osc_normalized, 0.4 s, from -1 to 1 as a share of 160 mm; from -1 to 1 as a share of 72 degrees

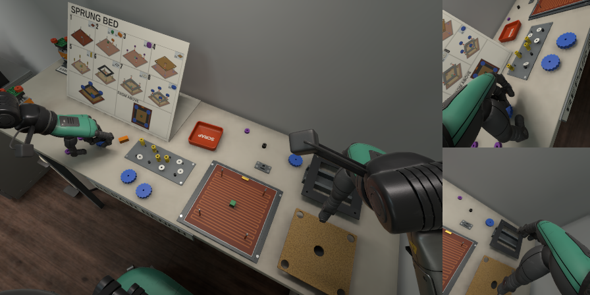R 494 -245 240, 0 0 -100, 100 0 0, 96, tips 15 -12 123, 21 106 124, 4 106 125, -13 107 122, -28 104 102. L 376 324 34, -1 1 -100, -85 53 2, 23, tips 17 -20 106, 16 -74 108, 7 -43 74, -9 -40 66, -21 -39 59. Base. Camera 240 -152 603, 49 26 -83, 52 -85 4

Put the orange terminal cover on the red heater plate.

[0.000, 0.000, 0.000, 0.000, 0.000, 0.000, -1.00, 0.000, 0.000, 0.000, 0.000, 0.000, 0.000, 0.000, 0.000, 0.000, 0.000, 0.000, 0.000, 0.000, 0.000, 0.000, 0.056, -0.010, -0.011, 0.003, 0.000, 0.153, 0.69, 0.000, -0.016, 0.000, 0.005, 0.024, 0.000, 0.000, 0.000, 0.000, 0.000, 0.000, 0.000, 0.000, 0.000, 0.000, 0.000, 0.000, 0.000]
